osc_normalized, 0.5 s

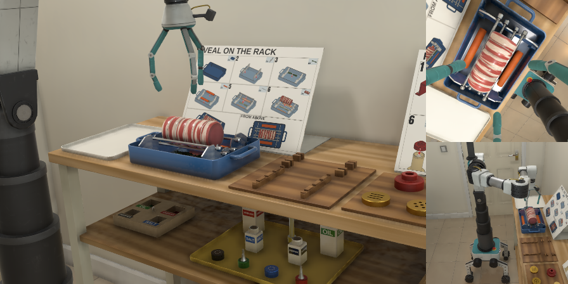R 436 -95 1006, 0 -2 -100, -100 -7 0, 116, tips 0 -64 199, 55 32 199, -56 33 199. Base. Camera -532 -1059 1251, 71 65 -28, 66 -75 -6

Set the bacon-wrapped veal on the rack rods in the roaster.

done
